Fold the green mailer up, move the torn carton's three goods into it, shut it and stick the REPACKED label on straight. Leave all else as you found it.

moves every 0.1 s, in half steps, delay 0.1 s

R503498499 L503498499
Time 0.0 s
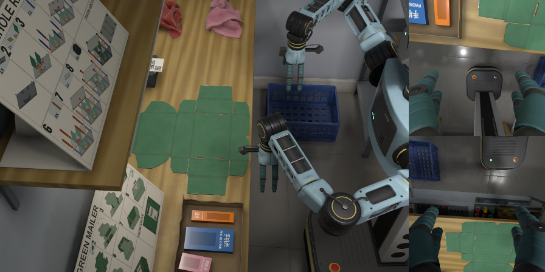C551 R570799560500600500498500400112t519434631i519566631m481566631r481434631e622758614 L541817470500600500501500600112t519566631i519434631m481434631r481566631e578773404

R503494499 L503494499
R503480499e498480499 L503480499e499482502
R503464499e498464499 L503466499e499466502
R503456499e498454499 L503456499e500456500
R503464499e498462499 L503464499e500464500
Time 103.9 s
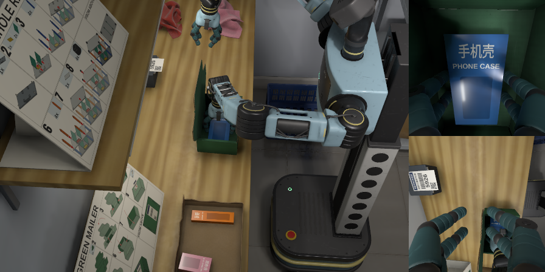C551 R495788597487599502598513485030t519477631i519523631m481523631r481477631e567741636 L506851545500600500599500486076t519545631i519453631m481453631r481545631e528765478

Li500496500m500495500r500505500
Lt500503500i500498500m500498500
hold
L503486499
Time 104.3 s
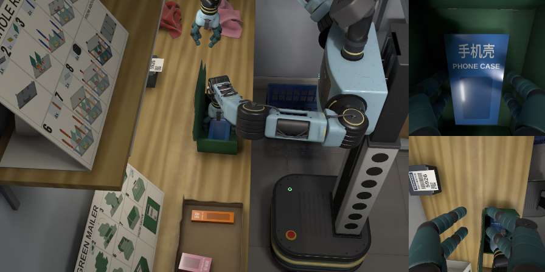C551 R495788596487599502598513485030t519477631i519523631m481523631r481477631e567741636 L506851545500600500599500486087t519551631i519449631m481448631r481551631e528765478

L503464499
L503430497
L504392495e505444479
L501372473500508500500e508432458
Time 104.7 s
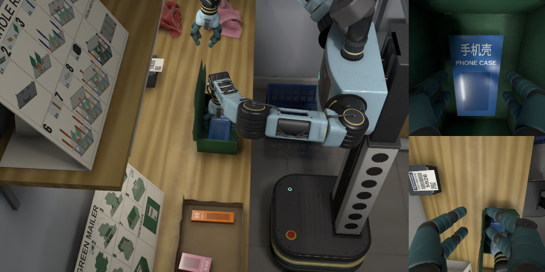C551 R495788597487599502598513485030t519477631i519523631m481523631r481477631e567741636 L506845545500600500599500486086t519551631i519449631m481449631r481551631e529763477

L500370439500522500500e512430428
L500394396500540500500e516448393
L498430360500554500500e525464367
L496460335498562499500
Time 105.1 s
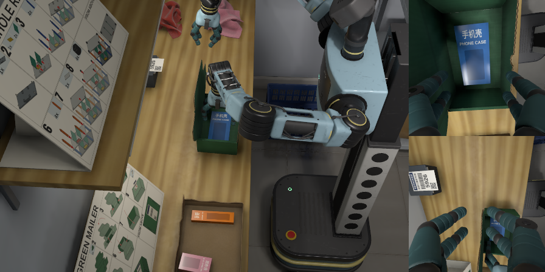C551 R495788597487599502598513485030t519477631i519523631m481523631r481477631e567741636 L506826535499600501596501473086t519551631i519449631m481449631r481551631e530752467

L495480325498568499500
L495488320499568497500
R503498499 L493494320498570499500e567516362
L488498320498568499500e575520376
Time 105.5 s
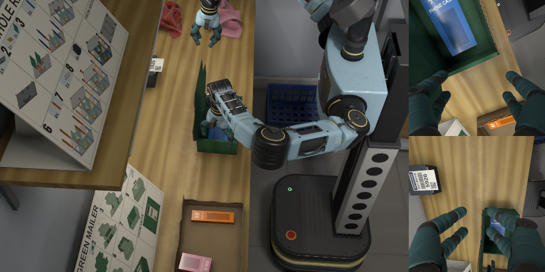C551 R495788596487599502598513485030t519477631i519523631m481523631r481477631e567741636 L505822512499600501583501445086t519551631i519449631m481449631r481551631e537750443

R503498499 L480502320496566499500e578522390
L473504321496562499500e574528409
L466508323496560499500
L459512325498558499500
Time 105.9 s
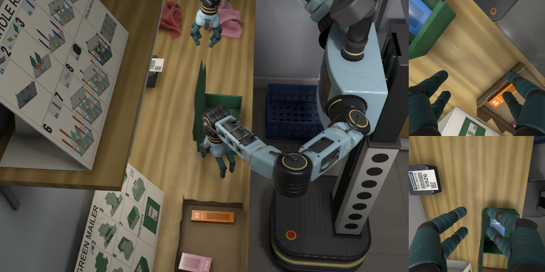C551 R495787596487599502598513485030t519477631i519523631m481523631r481477631e567741636 L501822480500600501555501416086t519551631i519449631m481449631r481551631e549754424

L457514324498556499500
L455516324498556499500
L455516324497556501500e534520474
L455514324497556501500e525512483
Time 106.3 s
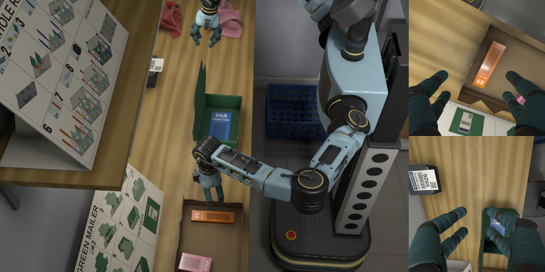C551 R495787596487599503598513485030t519477631i519523631m481523631r481477631e567741636 L494824453500600502527501404086t519551631i519449631m481449631r481551631e559759415

L457514326497556501500
L458512333497554501500
L461512343496550501500
L467510364496542501500
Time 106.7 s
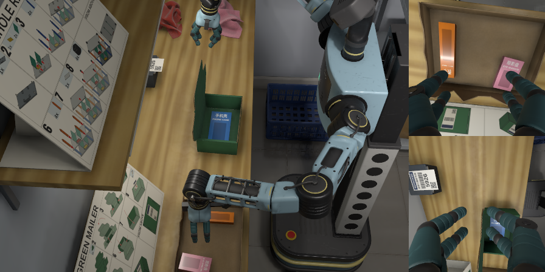C551 R495787596487599503598513485030t519477631i519523631m481523631r481477631e567741636 L487826430500600502501502400086t519551631i519449631m481449631r481551631e562761413

L473508389497534501500
L483504422497524503500
hold
L498500480497508501500
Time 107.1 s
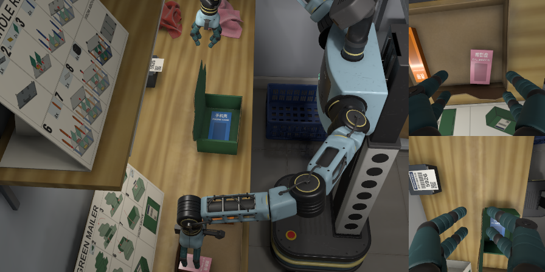C551 R495787596487599503598513485030t519477631i519523631m481523631r481477631e567741636 L482827409500600501479501402086t519551631i519449631m481449631r481551631e559763415

hold
hold
hold
hold
L502498501
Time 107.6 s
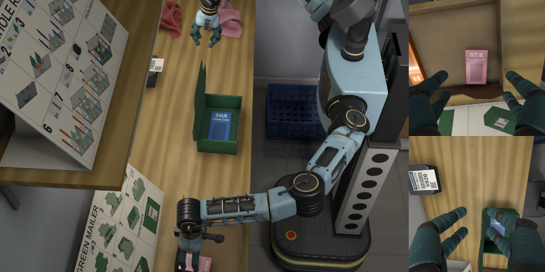C551 R495787596487599503598513485030t519477631i519523631m481523631r481477631e567741636 L482828408500600500477501403086t519551631i519449631m481449631r481551631e558763415

hold
R502500505
hold
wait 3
L501520503495500502500t500493500i500507500m500506500r500494500
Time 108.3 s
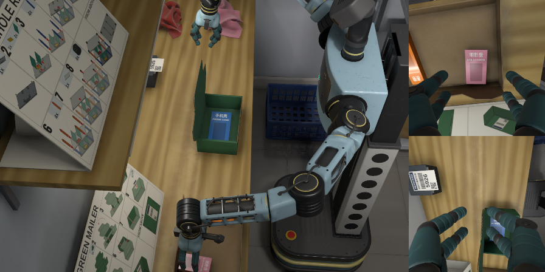C551 R495788596487599503598513485030t519477631i519523631m481523631r481477631e567741636 L482828408500600500477500403086t519551631i519449631m481449631r481551631e558763415

L500542506490500503500t500497501i500503501m500503501r500497501e497506503
L502560507486500504500t500494501i500509501m500508501r500491501e492508504
L501564509486500504500t500495500i500505500m500505500r500495500
L502560507489500502500t500496500
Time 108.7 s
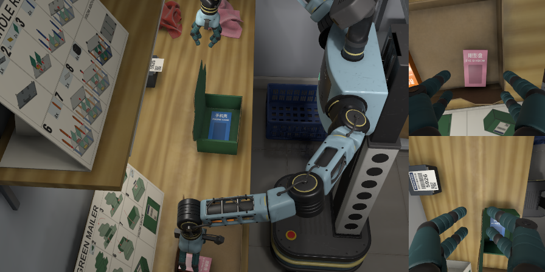C551 R495787596487599503598513485030t519477631i519523631m481523631r481477631e567741636 L482833408499600496477496403078t519547631i519453631m481453632r481547632e558764415

L502552505t500496499i500504499m500503499r500496499
L502548501t500496500i500504500m500504500r500496500
L502546501t500497500i500504500m500504500r500496500
L502546501t500493500i500510500m500510500r500490500
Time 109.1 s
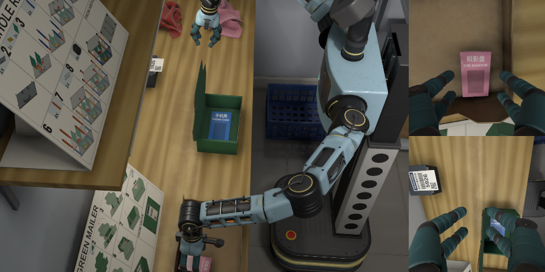C551 R495788596487599503598513485030t519477631i519523631m481523631r481477631e567741636 L481842409499600492477491403066t519541631i519459631m481458631r481541631e556766416

L504542501t500499500i500501500m500501500r500499500
L504530501t500501500
Lm500497500
hold
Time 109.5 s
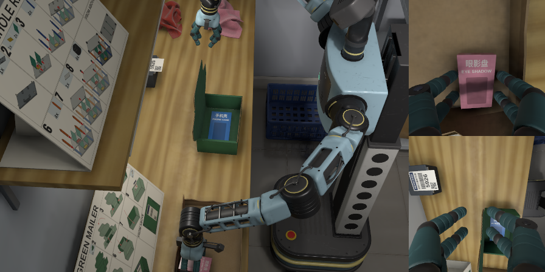C551 R495788596487599503598513485030t519477631i519523631m481523631r481477631e567741636 L482849409499600492477491403059t519538631i519463631m481462631r481537631e555769417

hold
Li500499500
hold
Lt500494500i500506500m500506500r500494500
Lt500488500i500512500m500511500r500488500
Lt500495500i500504500m500504500r500496500
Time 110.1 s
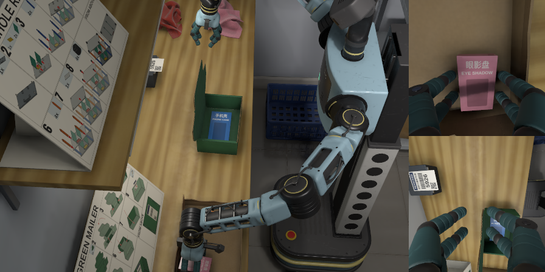C551 R495788596487599503598513485030t519477631i519523631m481523631r481477631e567741636 L482850409498600492477492403062t519539631i519461631m481462631r481539631e555769417

Lt500497499i500506499m500507499r500494499
Lt500497499i500509499m500509499r500493499
Lt500496499
Li500508499
Li500507499
L502496501m500507499
L502480501
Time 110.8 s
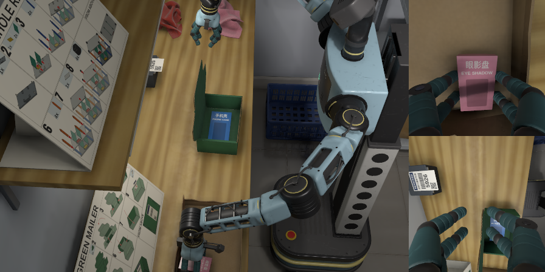C551 R495788597487599503598513485030t519477631i519523631m481523631r481477631e567741636 L482850409498600492477492403051t519534631i519467631m481466631r481533631e555769417

L502460501
R504498501 L502434501
L502416501e510468495
L501404503e510466495
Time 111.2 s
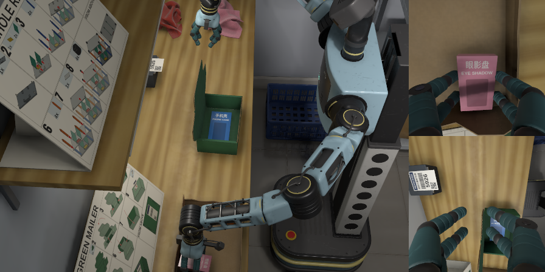C551 R495788596487599503598513485030t519477631i519523631m481523631r481477631e567741636 L482844408498600492477491403051t519534631i519467631m481466631r481533631e556767416

L502400501
L503404503
L504416501
L504442501
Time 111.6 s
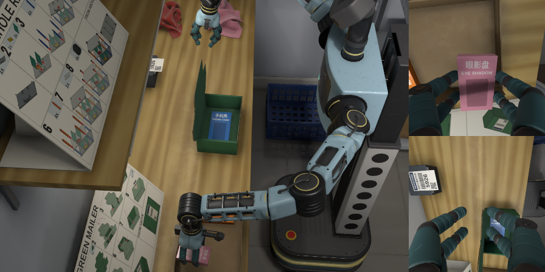C551 R495787596487599503598513485030t519477631i519523631m481523631r481477631e567741636 L481829409498600492477491403051t519534631i519467631m481466631r481534631e559762415

L502466501
hold
L501494503
hold
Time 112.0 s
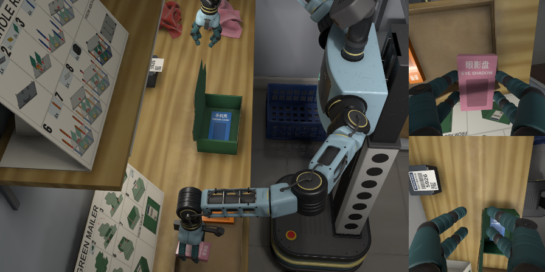C551 R495787596487599503598513485030t519477631i519523631m481523631r481477631e567741636 L482823408498600492477491403051t519534631i519467631m481466631r481533631e559761414

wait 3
L503498503
L502498505
hold
hold
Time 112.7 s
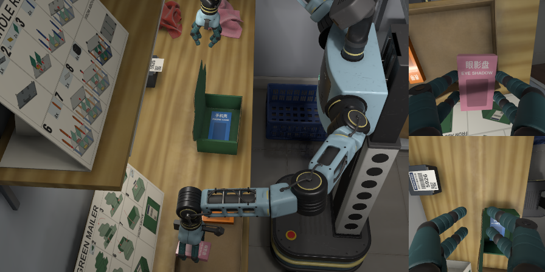C551 R495787596487599503598513485030t519477631i519523631m481523631r481477631e567741636 L481823409498600492477491403051t519534631i519467631m481466631r481534631e559761414

L503496503
hold
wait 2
L510498527500492500500
L519496555500484500500
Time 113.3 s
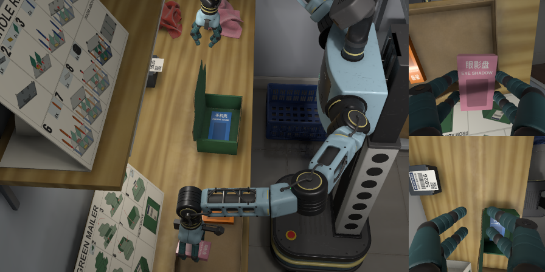C551 R495787596487599503598513485030t519477631i519523631m481523631r481477631e567741636 L482823409498600492477491403051t519534631i519467631m481466631r481534631e559761414

L531496595500474500500
L539496626500464500500
L548496650500458500500e499490502
L551494664500454500500e488482511
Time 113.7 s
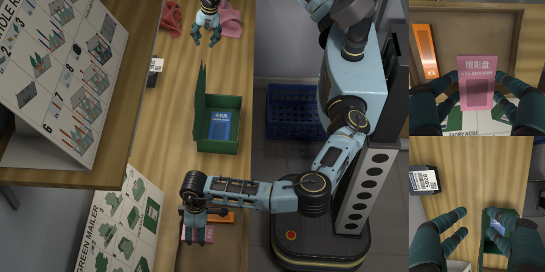C551 R495787596487599503598513485030t519477631i519523631m481523631r481477631e567741636 L485823421499600491488491401051t519534631i519467631m481466631r481534631e561761413

L554494669500452500500
L555496671502452501500
L555496671503452499500
L557496672503452499500e445476549
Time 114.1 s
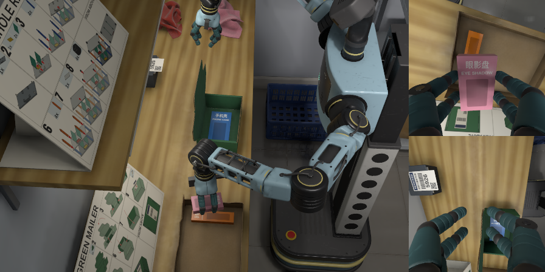C551 R495787597487599503598513485030t519477631i519523631m481523631r481477631e567741636 L493822450501600490517490402051t519534631i519467631m481466631r481533631e559758415

L554496673503450499500e437474561
L552496675503446499500e433472572
L545498676503438499500e424476590
L537500676503428499500e424478603
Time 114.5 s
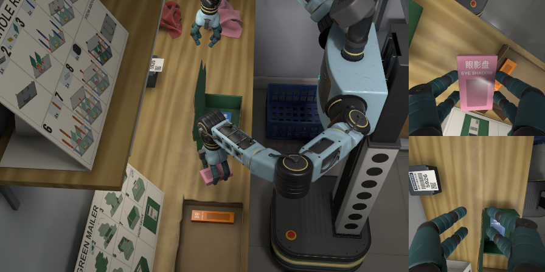C551 R495787597487599503598513485030t519477631i519523631m481523631r481477631e567741636 L501822477503600491544491410051t519534631i519467631m481466631r481533631e550754423

L528502677503418499500e426482616
L523504679502412501500e431490626
L518504680502408501500e441492634
L516508679502408501500e449502641
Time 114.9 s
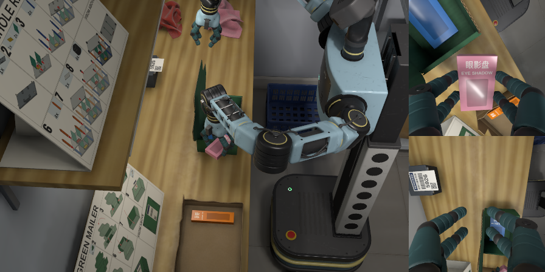C551 R495788597487599503598513485030t519477631i519523631m481523631r481477631e567741636 L505822505507600493578491438051t519534631i519467631m481466631r481533631e538751440

L512518678502416501500e460510647
L510532673502428501500e470524646
L506560648504450501500e479540634
L502584617504470501500e488554614
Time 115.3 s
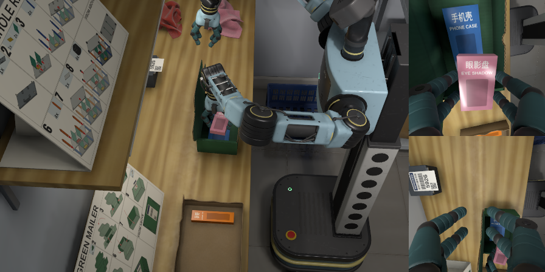C551 R495788597487599503598513485030t519477631i519523631m481523631r481477631e567741636 L506826533509600496597490477051t519534631i519467631m481466631r481533631e531752463

L500594574
L500588538
L501568515
L501550503
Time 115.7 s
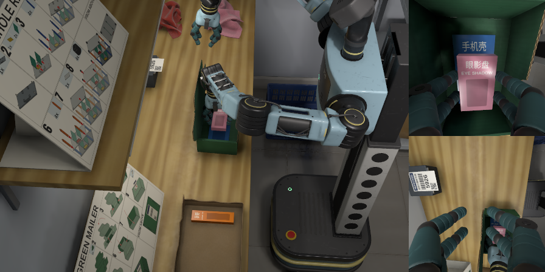C551 R495788597487599502598513485030t519477631i519523631m481523631r481477631e567741636 L506838545509600498599490486051t519534631i519467631m481466631r481533631e529760478

L501532498
L503520499
hold
hold
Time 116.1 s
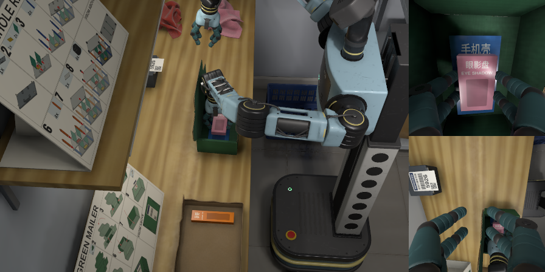C551 R495788597487599502598513485030t519477631i519523631m481523631r481477631e567741636 L506845545509600499599491486051t519534631i519467631m481466631r481533631e529764479

L501500498
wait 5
R501498496 L501498496
R502498494 L502498494
hold
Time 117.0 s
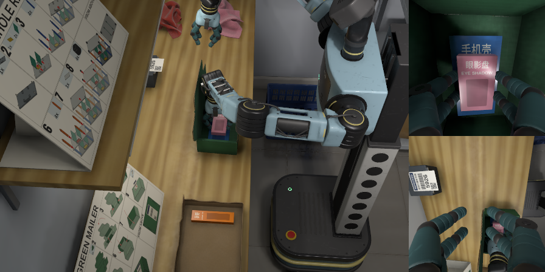C551 R495788597487599502598513485030t519477631i519523631m481523631r481477631e567741636 L506846545509600499599491486051t519534631i519467631m481466631r481533631e529764479

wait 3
Lt500498500i500504499m500504499r500496499
Lt500499500i500499500m500499500r500499500
Lt500502500i500498500m500498500r500502500
Lt500504500i500496500m500496500r500504500
Lt500506500i500495500m500495500r500507500
